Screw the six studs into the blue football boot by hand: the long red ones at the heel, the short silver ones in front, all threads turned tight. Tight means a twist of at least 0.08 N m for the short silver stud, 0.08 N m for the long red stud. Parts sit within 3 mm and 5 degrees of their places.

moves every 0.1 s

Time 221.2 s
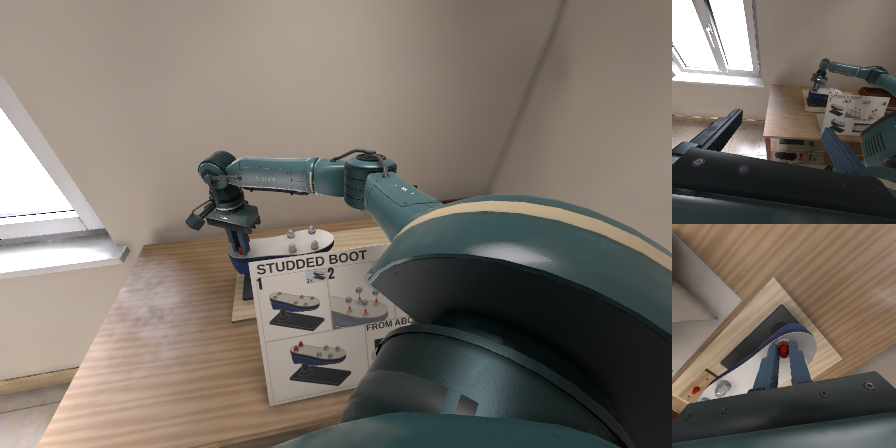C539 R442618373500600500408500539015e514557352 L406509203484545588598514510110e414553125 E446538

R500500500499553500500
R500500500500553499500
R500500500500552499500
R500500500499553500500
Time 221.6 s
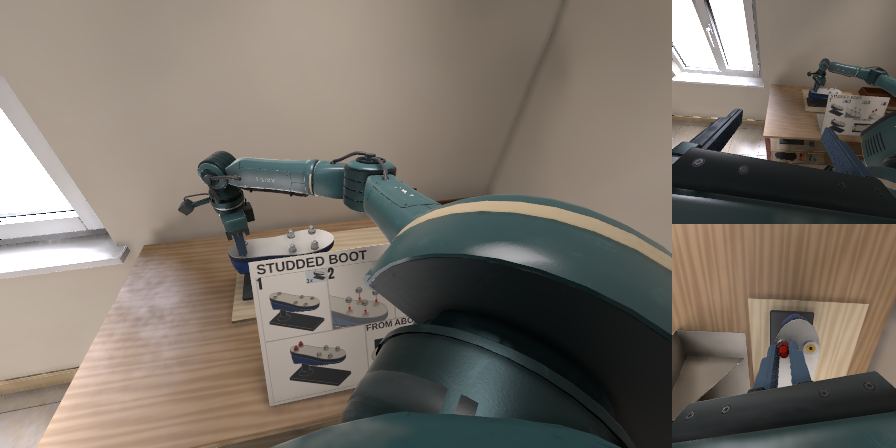C539 R442618373500600500463500593015e514558352 L406509203484545588598514510110e414553125 E446538

R500500500499552500500
R500500500499552499500
R500500500499553499500
R500500500500552500500
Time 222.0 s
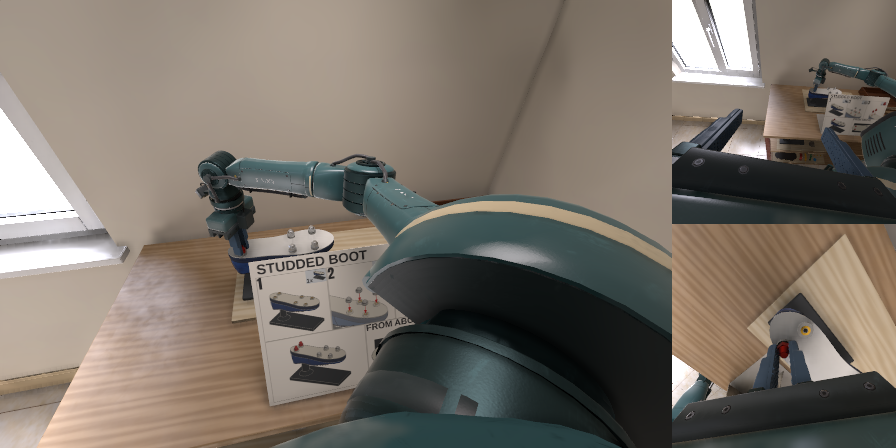C539 R442618373500600500539500592015e514560352 L406509203484545588598514510110e414553125 E446538

R500500500500553500500
R500500500499552500500e500499500
R500500500499552499500
R500500500499552499500
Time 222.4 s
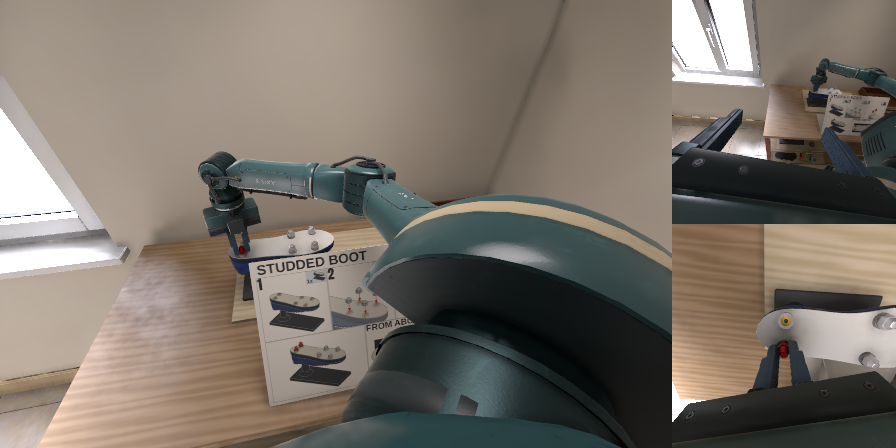C539 R442618373500600500592500539015e514560351 L406509203484545588598514510110e414554125 E446538

R500500500500553500500
R500500500500552500500
R500500500499552499500
R500500500499549499500
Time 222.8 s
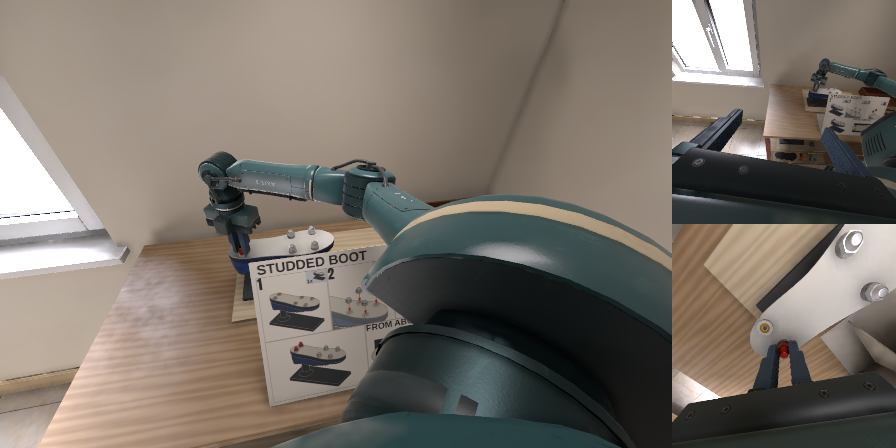C539 R442618373500600500593500463015e514562351 L406509203484545588598514510110e414554125 E446538

R500500500500540500500
R500500500500529500500
R500500500500521500500
R500500500500516500500
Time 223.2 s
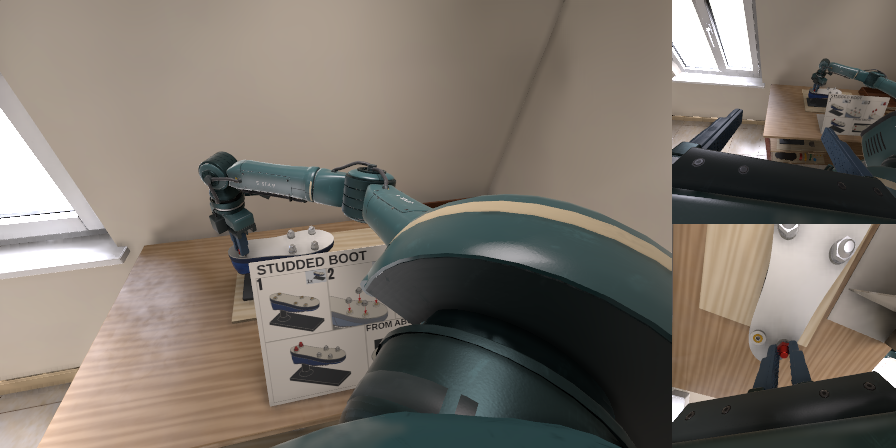C539 R442618373500600500573500432015e514563351 L406509203484545588598514510110e414554125 E446538

R500500500500512500500
R500500500500508500500
hold
hold
